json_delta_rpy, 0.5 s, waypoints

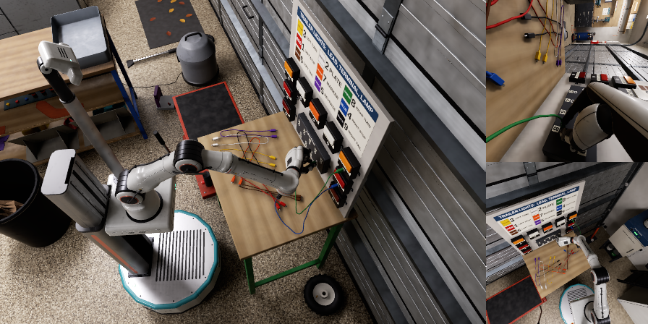R 837 156 145, 77 27 -58, -33 94 0, 0, tips 16 50 176, 23 78 178, 9 64 89, -15 62 79, -32 60 72. Base. Camera 557 -707 1564, -2 53 -85, 100 -5 -5

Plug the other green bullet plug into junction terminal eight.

{"arm": {"position": {"x": 1.5, "y": 0.7, "z": -0.1}, "rotation": {"roll": 0.0, "pitch": -0.1, "yaw": 0.0}, "thumb": {"thumb_x": 3.6, "thumb_y": 28.2, "thumb_z": -10.5}, "index": {"index_x": 4.9, "index_y": -25.1, "index_z": -10.9}, "middle": {"middle_x": 0.0, "middle_y": 0.0, "middle_z": 0.1}, "ring": {"ring_x": -0.2, "ring_y": -0.5, "ring_z": 0.5}, "little": {"little_x": 0.5, "little_y": -0.2, "little_z": 0.3}}, "base": {"forward": 0.1, "left": 0.1, "turn_left": 0.0}}
